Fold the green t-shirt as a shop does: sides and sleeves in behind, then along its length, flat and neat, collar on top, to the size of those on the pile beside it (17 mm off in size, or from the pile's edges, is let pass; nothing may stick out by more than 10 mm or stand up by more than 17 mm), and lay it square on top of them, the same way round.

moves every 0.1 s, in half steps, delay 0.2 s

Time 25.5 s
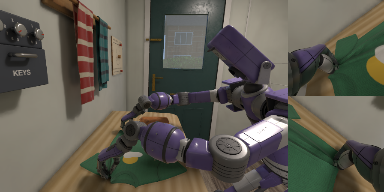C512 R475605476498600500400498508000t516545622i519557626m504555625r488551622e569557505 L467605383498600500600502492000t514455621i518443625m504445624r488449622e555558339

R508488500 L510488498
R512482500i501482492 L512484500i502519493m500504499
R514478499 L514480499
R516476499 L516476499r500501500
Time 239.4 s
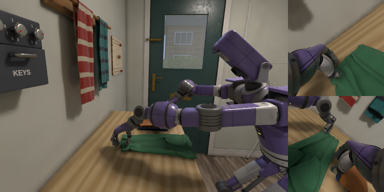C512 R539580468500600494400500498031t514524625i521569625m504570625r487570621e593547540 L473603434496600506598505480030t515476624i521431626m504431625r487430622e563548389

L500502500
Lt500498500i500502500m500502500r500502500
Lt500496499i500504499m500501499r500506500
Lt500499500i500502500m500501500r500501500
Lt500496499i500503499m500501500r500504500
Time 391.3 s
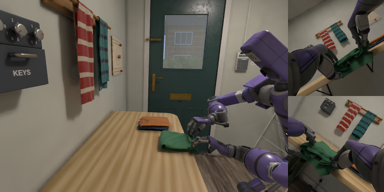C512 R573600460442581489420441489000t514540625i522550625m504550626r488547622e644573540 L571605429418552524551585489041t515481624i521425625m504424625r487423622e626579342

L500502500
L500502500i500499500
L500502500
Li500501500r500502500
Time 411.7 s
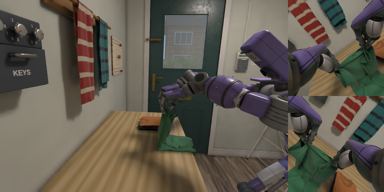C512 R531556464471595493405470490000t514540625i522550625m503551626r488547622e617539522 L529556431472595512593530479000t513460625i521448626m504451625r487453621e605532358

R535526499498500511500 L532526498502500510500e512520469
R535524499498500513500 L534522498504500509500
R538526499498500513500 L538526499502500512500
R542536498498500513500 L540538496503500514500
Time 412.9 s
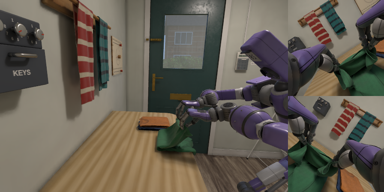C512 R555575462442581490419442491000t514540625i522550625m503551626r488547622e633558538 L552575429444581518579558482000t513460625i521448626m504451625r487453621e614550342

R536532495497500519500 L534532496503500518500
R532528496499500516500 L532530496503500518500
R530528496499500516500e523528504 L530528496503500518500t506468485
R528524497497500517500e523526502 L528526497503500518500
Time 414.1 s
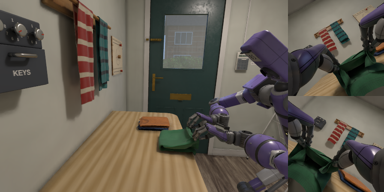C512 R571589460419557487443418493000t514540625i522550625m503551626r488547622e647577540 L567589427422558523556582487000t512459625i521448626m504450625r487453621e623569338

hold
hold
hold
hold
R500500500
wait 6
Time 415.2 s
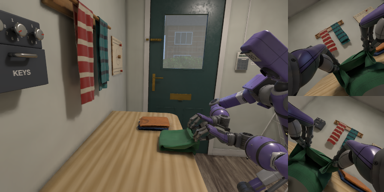C512 R572590460418556486444417494000t514540625i522550625m503551626r488547622e648578540 L568590427421556523555583488000t512459625i521448626m504450625r487453621e624571338

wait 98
L500500502
R500500498 L501500504500502502500
R502500498500498502500 L501500506
R501500496500496502500 L503500507500502500500
R503502493500496500500 L505500513500504500500
R502500491500496502500 L505500515500506502500
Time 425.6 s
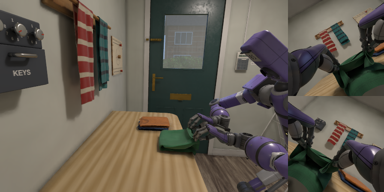C512 R572590459418556486445417493000t514540625i522550625m503551626r488547622e648578540 L568590428420555524554583487000t512459625i521448626m504450625r487453621e624571338

R502502491500494502500 L505502515500506502500
R503502493498494502500 L505502517500506502500
R503504495498494502500 L505504515501506504500
R503506495499496504500 L504506511
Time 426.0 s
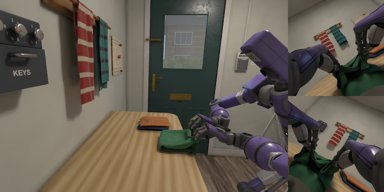C512 R572590458418555483446416491000t514540625i522550625m503551626r488547622e649578540 L569590431421555527553584485000t512459625i521448626m504450625r487453621e623572340

R504508497499498504500 L505508505503502504500e497502505
R504512499499500504500 L504510501503500506500
R504518501499500506500 L504516497501500506500
R504522501500500508500 L504522497501500506500
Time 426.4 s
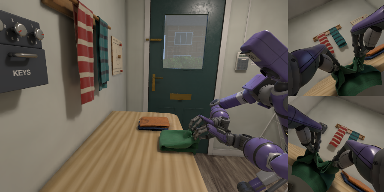C512 R573591457417552480448415491000t514540625i522550625m503551626r488547622e650579540 L570591434420552530550585485000t512459625i521448626m504450625r487453621e623573341

R502524502500500508500 L501522496502500508500
R502522502499500506500e503508495 L501520496503500507500
R503520504499500506500e503506495 L501518496501500506500
R503516504499502506500e503508495 L503514493501498506500
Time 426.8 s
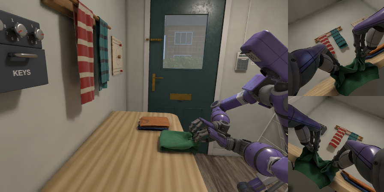C512 R574596457414548480453412491000t514540625i522550625m503551626r488547622e651582540 L571595433417548530546588486000t512459625i521448626m504450625r487453621e624575341

R503518504499502504500 L502514489501496506500
R503514504499504504500 L502514487
R503512506499504504500 L499512486501496504500
R503510504499504504500 L499510486501494504500
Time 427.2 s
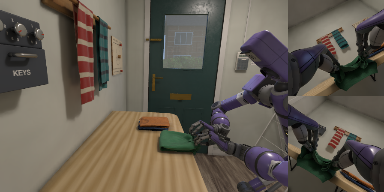C512 R574599458413545481456410493000t514540625i522550625m503551626r488547622e652583539 L571598431415544529542590488000t512459625i521448626m504450625r487453621e626578341

R501508504499506504500 L500508488
R501508504 L498506490502496502500
R501506504500504502500 L498504490500496502500
R501506504 L498504492500496502500
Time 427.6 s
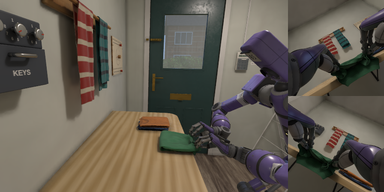C512 R575601459411542484459409495000t514540625i522550625m503551626r488547622e653586537 L571600428413542527541591490000t512459625i521448626m504450625r487453621e627579341

R500504502500502502500 L501504494500498502500
hold
L500500498
hold
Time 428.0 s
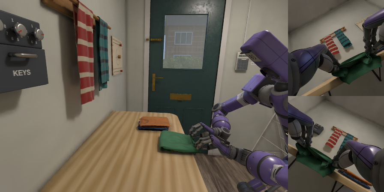C512 R575602460410541485460409495000t514540625i522550625m503551626r488547622e653586537 L571601427412541526540591491000t512459625i521448626m504450625r487453621e628580341

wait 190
L500498500
L498494500
L496490501500500498500
L496484501499502496500
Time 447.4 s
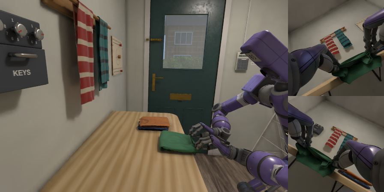C512 R575602460410541485460409495000t514541624i522550625m503551627r488547622e653587537 L571600427412541526540591491000t512459625i521448626m504450625r487453621e628580341

L494478501499502494500
L494474503499504494500e491478494
L493472505499504494500e489476494
L493472507497506494500e491476494
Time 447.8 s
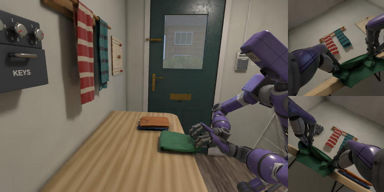C512 R575602459410541485460409495000t514541624i522550625m503551627r488547622e653587537 L570597427414543526542590490000t512459625i521448626m504450625r487453621e628578339

Rm502488494 L492472510497506494500
L492474510499506494500
L494480511499508494500
L496486513499510494500
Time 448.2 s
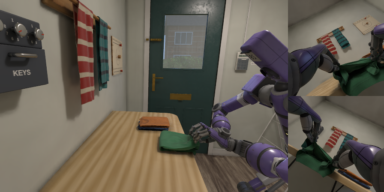C512 R575602460410541485460409495000t514541624i522550625m505552627r488547622e653587537 L568592429417547529545588487000t512459625i521448626m504450625r487453621e625573338

Rm497487493 L497490517499510494500
L496492519499510494500
L496494521497510494500
L496496521497510496500
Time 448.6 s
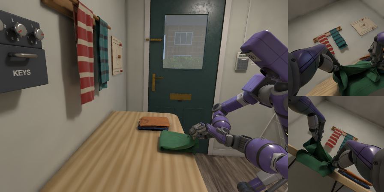C512 R575602460410541485460409495000t515541625i522550625m507552627r488547622e653587537 L567588432421551533548586483000t512459625i521448626m504450625r487453621e624570337

L496496523500510498500
L496498523499510496500e487490509
L498498521499508496500e487488509
L499498518500508498500
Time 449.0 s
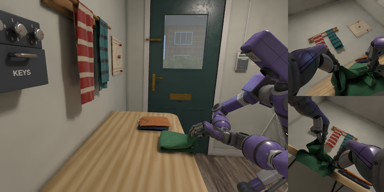C512 R575602459410541485460409495000t514541624i522550626m504552627r488547622e653587537 L567588436425554538549584479000t512459625i521448626m504450625r487453621e622568339

L499500516500508498500
L498500513
L498500509500504500500
L499500506
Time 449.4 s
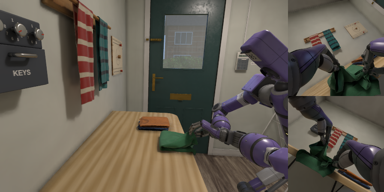C512 R575602460410541485460409495000t514541624i522550626m504552627r488547622e653586537 L567587441428555542550583475000t512459625i521448626m504450625r487453621e620566340

hold
hold
hold
hold
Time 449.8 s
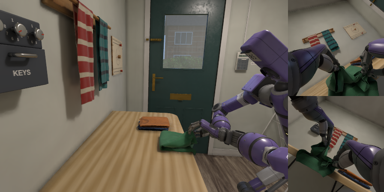C512 R575602460410541485460409495000t514541624i522550626m504552627r488547622e653586537 L566587442429555544549583475000t512459625i521448626m504450625r487453621e620567341

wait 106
L498498500498500498500
L496494503
L495490505497500496500
L493488507497500494500
L491484508497500493500
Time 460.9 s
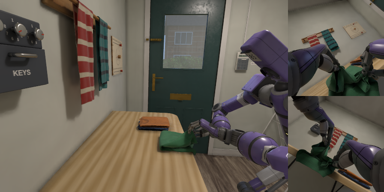C512 R575602460410541485460409495000t514541624i522550625m504552627r488547622e653586537 L566587442430557543550582474000t512459625i521448626m504450625r487453621e619566341

L490482510497500493500
L490480510496500491500
L488480510496500491500
L489482508497500493500
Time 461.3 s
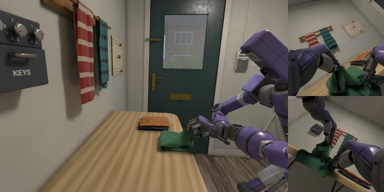C512 R575602460410541485460409495000t514541624i522550625m504552627r488547622e653586537 L564584444433561541554579472000t512459625i521448626m504450625r487453621e617563342

L491484508497500494500e485474509
L495488505497500496500e489478504
L496494503497500496500
hold
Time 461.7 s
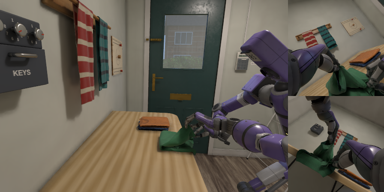C512 R575602459410541485460409495000t514541624i522550625m504552627r488547622e653587537 L562580446436566540558575470000t512459625i521448626m504450625r487453621e614558344

hold
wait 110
L500502502
L500504502
L501506504
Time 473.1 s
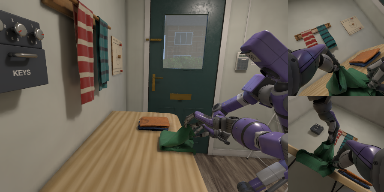C512 R575602460410541485460409495000t513541624i522549625m504552627r488547622e653587537 L562580446437567539559574469000t512459625i521448626m504450625r487453621e613556344

L503508504500500502500
L503510504
L505512503500500502500
L505514503
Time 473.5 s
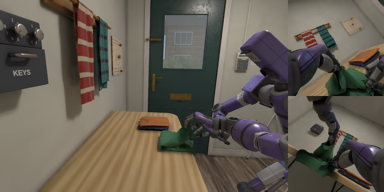C512 R575602460410541485460409495000t513541624i522549625m504552627r488547622e653587537 L562581447436566539559575469000t512459625i521448626m504450625r487453621e613558345

L505516503502500502500
L505518503503500504500
L507520503503502504500
L507522503503500504500
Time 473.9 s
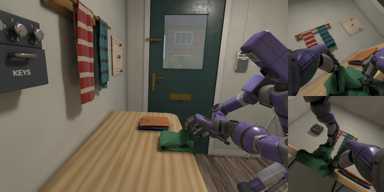C512 R575602460410541485460409495000t513541624i522549625m504552627r488547622e653587537 L563584448435565540558576470000t512459625i521448626m504450625r487453621e614560346

L506524501503500506500
L508524500503500506500
L507524497503498506500e508518500
L509526492503496506500e509518502
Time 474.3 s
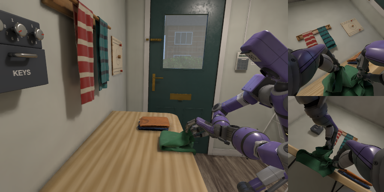C512 R575602460410541485460409495000t513541624i522549625m504552627r488547622e653587537 L564589448433562541555579471000t512459625i521448626m504450625r487453621e615565346

L510526488503494507500
L509524484503492507500
L510518478504490509500
L511514471504490509500
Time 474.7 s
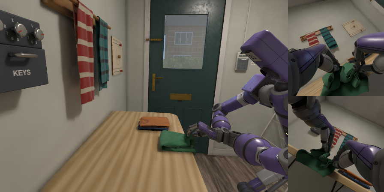C512 R575602460410541485460409495000t513541624i522549625m504552627r488547622e653586537 L566594446429558541552582475000t512459625i521448626m504450625r487453621e617570346

L510512468504488509500
L508510466504486511500
L508512468504488509500e513514493
L507512470503490507500
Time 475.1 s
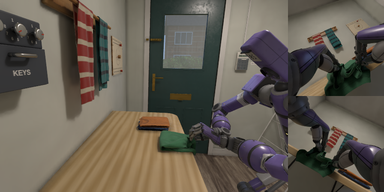C512 R575602459410541485460409495000t513541624i522549625m504552627r488547622e653586537 L568596440422552536548586482000t512459625i521448626m504450625r487453621e621574345

L505510475502490508500
L506510477502490508500
L506510478501492506500
L504508481501494506500
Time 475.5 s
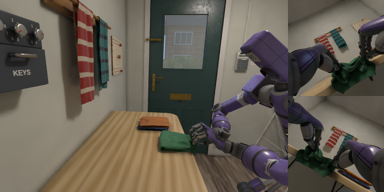C512 R575602460410541485460409495000t513541624i522549625m504552627r488547622e653587537 L569598434417546531544589487000t512459625i521448626m504450625r487453621e624577343

L505508483501494506500
L503508485501494504500
L502506489500496502500
L502504491500496502500
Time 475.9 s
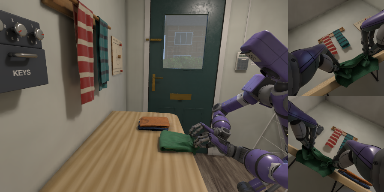C512 R575602460410541485460409495000t513541624i522549625m504552627r488547622e653587537 L570600429413542527541591490000t512459625i521448626m504450625r487453621e627579342

L501504494
hold
hold
hold
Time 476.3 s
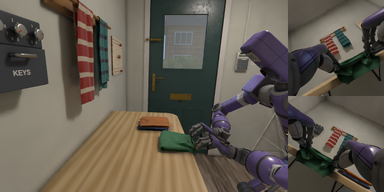C512 R575602460410541485460409495000t513541624i522549625m504552627r488547622e653587537 L570601428412541525540591491000t512459625i521448626m504450625r487453621e628580341

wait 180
R500500498 L502502498
R499502494 L501504496
R499502494 L499506496
L500506498t506469485i498521490
R500500498t504522490i498488494m501491494r500503500 Lt505477490i499515494m500505497r500497501
R500498498t503510496i499496498m500496496r500504500 Lt504489496i499506497m500501499r500496501
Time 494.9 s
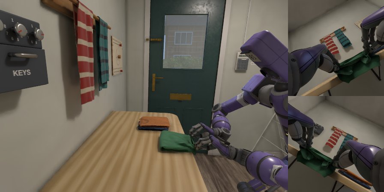C512 R575602459410541485460409495000t513541624i522549625m504552627r488547622e653587536 L570602427412541525540591491000t512459625i521448626m504450625r487453621e628580341

Rt502495500i500507500m500506499r500511500 Lt502505499i499494499m500492500r500490501
R500496498t502498500i500503499m500500498r500505500 Lt502500500i498498500m500498500r500496500
R500496500t503492501i499508499m500505498r500508500 Lt503506500i498495499m500494500r500493500
R500496500t502495501i499505500m500502499r500503500 L502498502i498496499
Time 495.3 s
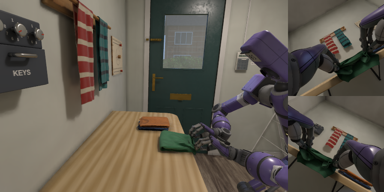C512 R575602458410541485460409495000t513541624i521553626m504555627r488552622e653587536 L571602427412541525540591491000t513459624i522446626m504447625r487448622e628581341

R504498499t501491500i500509500m500508500r500508500 L506498501500500502500t502511500i498490498m500491500r500492499
R510498498t499497500i500503501m500503501r500503500 L508498500t500503500i500497500m500498500r500498500
R516496499498500502500t499494499i500506500m500507500r500508500 L512498500500500502500t499506500i501495501m500494500r500494500e498498500
R518496501t499498500i500502500m500503500r500503500 L516496499500500502500t499503500
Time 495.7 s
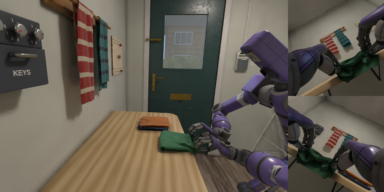C512 R575601458410541485460409495012t516534625i521560625m504559625r488559622e653587536 L571602427412540525539591491011t516466624i520440624m504440625r487440622e628581341

R518498501501500504500t500493500i500507500m500507500r500508500 L516496501503500504500t500508500i501492500m500491500r500491500
R518498499501500504500t500497500i500502500m500502500r500502500 L516498499501500504500t500502500i500498500m500498500r500497500
R516498499499500504500t500493500i500507500m500507500r500507500 L514498499501500504500t500506500i500494500m500494500r500494500
R514498499499500504500t500498500i500502500m500502500r500502500 L512498500501500504500t500502500i500498500m500498500r500498500
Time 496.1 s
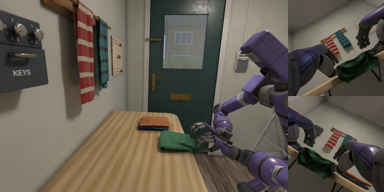C512 R578601458409539485461408495023t515528624i521566625m504566625r488566622e655588537 L574601427411539526538592492024t515472624i521434625m504434625r487434622e629581341

R508500500499500504500t500493500i500507500m500507500r500506500 L506500501501500504500t500508500i500492500m500493500r500493500
R504502499499500504500t500498500i500502500m500502500r500502500e495500497 L502502502501500504500t500502500i500498500m500498500r500498500
R502506500501502504500t500493500i500506500m500507500r500507500 L500506502501500506500t500507500i500494500m500494500r500494500
R502510500501502504500t500498500i500502500m500502500r500502500 L500508500501498506500t500502500i500498500m500498500r500498500
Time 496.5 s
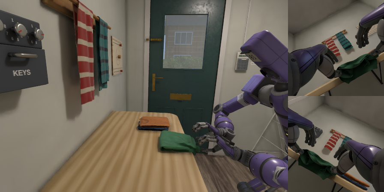C512 R581600458408536485464407496034t515523624i521572625m504571625r488572622e656588537 L576600427410536526535593492034t515478624i521429625m504428625r487428622e630582341

R502512500499502506500t500493500i500506500m500506500r500506500 L500512500501498504500t500507500i500494500m500494500r500494500
R502514500t500498500i500502500m500501500r500502500 L502512500501498504500t500502500i500498500m500498500r500498500
R502514500499500504500t500494500i500506500m500505500r500506500 L502514500501498506500t500506500i500494500m500494500r500494500
R502516500499500506500t500498500i500502500m500502500r500502500 L500514502t500502500i500498500m500498500r500498500
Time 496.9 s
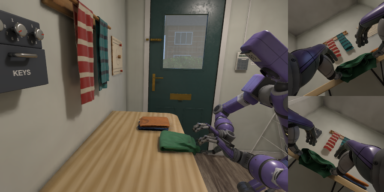C512 R582602458406533486468405497045t515517624i521577625m504577625r488577622e656589535 L577602427409533525532595493045t515483624i521423625m504423625r487423622e630584342

R502514500499502506500t500495500i500505500m500505500r500505500 L500514502501500504500t500505500i500495500m500495500r500495500
R500514500501502504500t500498500i500501500m500502500r500501500 L500512500501500506500t500502500i500498500m500498500r500498500
R500512500501500504500t500495500i500504500m500505500r500504500 L500512500501500506500t500505500i500495500m500495500r500495500
R498510500499500506500t500498500i500502500m500502500r500502500 L498510500501500506500t500502500i500498500m500498500r500498500
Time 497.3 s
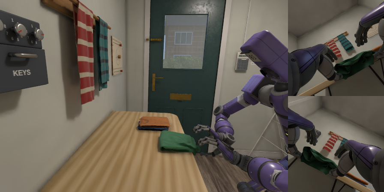C512 R582605458405529486471404497054t515513624i521581625m504581625r488582622e656591534 L577605428408529525529596494054t515488624i521419625m504419625r487418622e630586344

R496510501t500496500i500504500m500504500r500504500 L496510501t500504500i500496500m500496500r500496500
R494508499499500504500i500502500m500502500r500502500 L494510501501500504500i500498500m500498500
R492508502501500504500t501496500i500504500m500504500r500504500 L492508502501500506500t500504500i500497500m500497500r500496500
R490508502501500504500i500502500m500502500r500502500 L490508500e492500512
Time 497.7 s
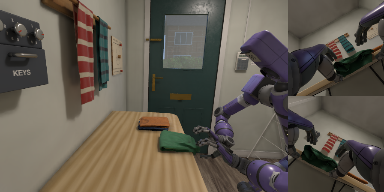C512 R582607458404525487475403498062t514509624i521585625m504585625r487586622e656593532 L576607428407525525525597495062t515492624i521414625m504414625r487414622e631587346

R490508502499500504500t500497500i500503500m500503500r500503500 L490508500501500504500t500503500i500497500m500497500r500497500
R490508502499500504500 L490506502503500504500
L494504501
R498500500500500502500t500499500
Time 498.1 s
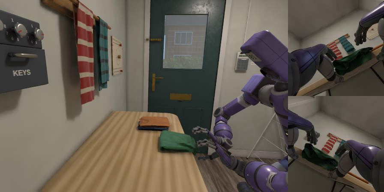C512 R580608458403522487478403498069t515505624i521589625m504589625r487589622e655593531 L574608428406522525521598495069t515495624i521411625m504411625r487410622e630588348

hold
hold
R492500500 L492500502
R484500501 L484500501
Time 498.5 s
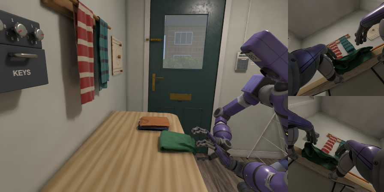C512 R579609458403521487479402498072t515503624i521590625m504590625r487590622e655594530 L574609428406521526521598496071t515496624i521410625m504410625r487409622e630588348

R480500502 L482500501
R480500504 L484500501
R482500503 L486500501
R484500503t500502500 L486500501r501501500
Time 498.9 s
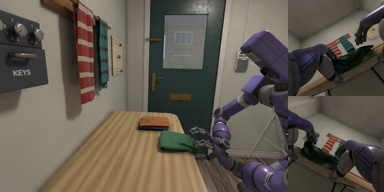C512 R576609459403521487479402498072t515503624i521590625m504590625r487590622e654594530 L571609428406521525521598496071t515496624i521410625m504410625r487409622e629588349

R486498501t500501500 L486500501
R486498503t500502500i500498500m500498500r500498500 L488498500t500498500i500502500m500502500r500502500
R486498503t500505500 L490496502t501495500r500506500
R490496502t500502500 L492496502t500498500r500501500
